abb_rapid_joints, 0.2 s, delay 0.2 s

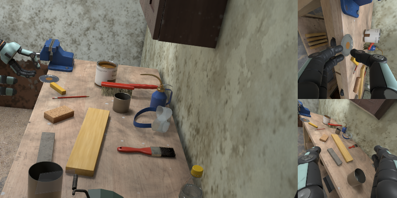R joints 8 1 1 138 74 51 -90, 510 -94 1184, 53 79 -31, 83 -39 41, 152, tips 0 -92 177, 15 90 178, -15 90 178. L joints 83 19 -11 137 83 72 -14, 272 644 925, 81 25 -53, 51 16 85, 19, tips 0 20 175, 15 -22 177, -15 -21 177. Torso joints 526. Camera 1065 -956 1672, -11 90 -43, 97 20 17
T_ROB_R: MoveAbsJ [7.9,0.9,1.0,138.1,73.8,51.4,-89.9], vmax, fine, tool0;
T_ROB_R: g_MoveTo 152.3;
T_ROB_R: Set_thumb [0.0,-91.7,176.7];
T_ROB_R: Set_index [15.2,90.1,178.2];
T_ROB_R: Set_middle [-15.2,90.1,178.2];
T_ROB_L: MoveAbsJ [82.6,19.2,-10.7,136.6,82.9,71.8,-13.7], vmax, fine, tool0;
T_ROB_L: g_MoveTo 19.0;
T_ROB_L: Set_thumb [0.0,20.0,174.5];
T_ROB_L: Set_index [15.2,-21.5,177.1];
T_ROB_L: Set_middle [-15.2,-21.5,177.1];
Set_torso [526.0];

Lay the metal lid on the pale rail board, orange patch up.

T_ROB_R: MoveAbsJ [7.9,0.9,0.9,138.1,73.8,51.4,-89.9], vmax, fine, tool0;
T_ROB_L: MoveAbsJ [82.2,25.2,-10.2,134.9,86.1,73.4,-18.8], vmax, fine, tool0;
T_ROB_L: g_MoveTo 25.9;
T_ROB_L: Set_thumb [0.0,25.0,176.5];
T_ROB_L: Set_index [15.2,-23.5,178.1];
T_ROB_L: Set_middle [-15.2,-23.5,178.1];
